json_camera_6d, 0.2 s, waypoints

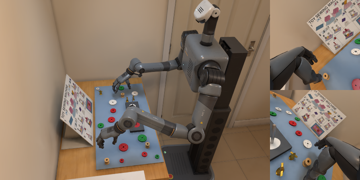R -94 -5 1762, -7 79 61, -91 20 -36, 96, tips 17 -13 122, 29 106 123, 6 107 125, -18 107 121. L -145 281 1266, -6 78 62, 100 3 6, 42, tips 17 -17 124, 26 -75 125, 6 -77 125, -15 -74 121. Base. Camera 1181, 2 -78 -63
{"right": {"position": [-0.094, -0.005, 1.762], "rotation": [0.405, 0.583, -0.704, -0.912, 0.199, -0.360], "gripper": 0.096, "thumb": [0.017, -0.013, 0.122], "index": [0.029, 0.106, 0.123], "middle": [0.006, 0.107, 0.125], "ring": [-0.018, 0.107, 0.121]}, "left": {"position": [-0.145, 0.281, 1.266], "rotation": [-0.026, -0.626, 0.779, 0.998, 0.032, 0.059], "gripper": 0.042, "thumb": [0.017, -0.017, 0.124], "index": [0.026, -0.075, 0.125], "middle": [0.006, -0.077, 0.125], "ring": [-0.015, -0.074, 0.121]}, "base": [0.000, 0.000, 0.000]}

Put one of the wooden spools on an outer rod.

{"right": {"position": [-0.094, -0.005, 1.762], "rotation": [0.405, 0.583, -0.704, -0.912, 0.199, -0.360], "gripper": 0.096, "thumb": [0.017, -0.013, 0.122], "index": [0.029, 0.106, 0.124], "middle": [0.006, 0.107, 0.125], "ring": [-0.018, 0.107, 0.121]}, "left": {"position": [-0.149, 0.302, 1.273], "rotation": [-0.026, -0.626, 0.780, 0.997, 0.038, 0.064], "gripper": 0.037, "thumb": [0.017, -0.021, 0.124], "index": [0.026, -0.073, 0.125], "middle": [0.006, -0.074, 0.125], "ring": [-0.015, -0.074, 0.121]}, "base": [0.000, 0.000, 0.000]}
